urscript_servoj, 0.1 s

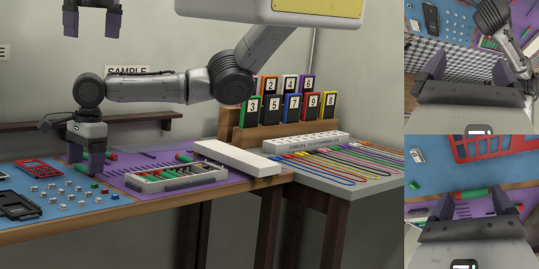R joints 36 5 -63 70 34 -85 -32, 479 11 25, 1 0 -100, 100 -7 1, 78. L joints 75 26 -79 116 80 -100 88, 420 51 333, 0 0 -100, 0 -100 0, 94. Torso joints 487. Base. Camera -563 778 405, 65 -73 -22, -73 -68 9
servoj([0.6342, 0.0887, -1.1008, 1.2267, 0.5922, -1.4842, -0.5622]) # right
rq_move(44) # right
servoj([1.3068, 0.4572, -1.3824, 2.0330, 1.3880, -1.7367, 1.5387]) # left
rq_move(0) # left
set_torso([0.487])
set_base([0.000, 0.000, 0.0000])

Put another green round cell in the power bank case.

servoj([0.6343, 0.0878, -1.1021, 1.2263, 0.5901, -1.4847, -0.5609]) # right
rq_move(152) # right
set_base([0.000, 0.000, 0.0001])
